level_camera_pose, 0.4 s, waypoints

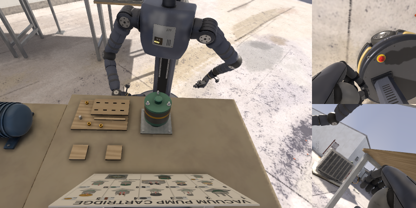R 8 860 744, 74 64 -21, 62 -76 -17, 38, tips 15 20 125, 21 73 125, 4 73 125, -12 74 122, -27 76 109. L 411 1009 1132, -96 28 -5, -28 -96 -2, 0, tips 16 -49 122, 15 -60 126, 6 -43 74, -10 -40 66, -22 -39 60. Base. Camera 1490, 5 75 66, 100 -6 0
R502715436574564479562424483038t500500500i500500500m500500500r500500500l500500500 L603752533404528495472404498000t500500500i500500500m500500500r500500500l500500500 B500500500

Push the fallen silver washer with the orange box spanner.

R502740436574565479562424483038t500501500m500499500r500499501l500499500 L603777533404528495472404498000t500498499i500502499
